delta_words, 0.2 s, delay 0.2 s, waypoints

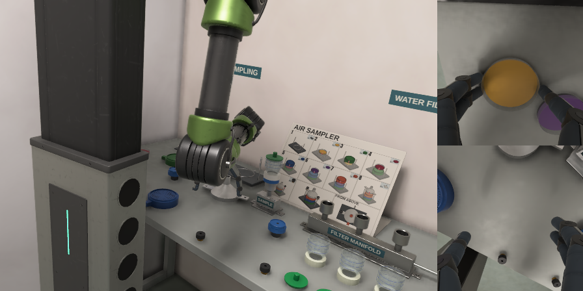R 42 477 1064, 0 100 0, 100 0 -2, 122, tips 0 -70 145, 12 69 147, -12 69 147. L -458 562 1437, 0 100 0, 71 0 70, 81, tips 0 51 146, 12 -48 147, -12 -47 147. Base. Camera 582, 3 30 95, 100 -9 0

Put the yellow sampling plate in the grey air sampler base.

R right 0 tipaway 0 close 1t500500500i500500500m500500500 L right 46 up 44 near 1 cw 1 close 15t500492500i500508500m500508500 B500500500
